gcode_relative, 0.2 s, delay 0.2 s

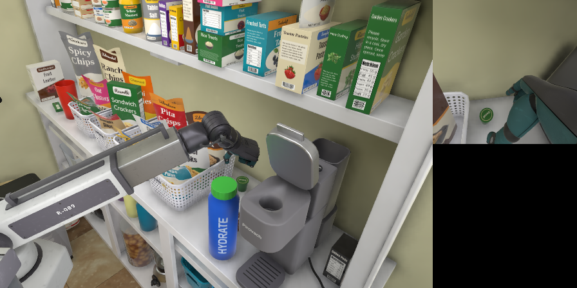R 354 -647 165, 36 10 -93, 18 -98 -4, 54, tips 15 -2 122, 15 96 121, 6 37 87, -9 31 78, -18 32 70. Camera -453 -564 753, 84 0 -55, 1 -100 1

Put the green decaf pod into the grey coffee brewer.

G91 G1 X2.5 Y-5.8 Z-18.4 A-0.2 B-1.2 C3.4 S54.3
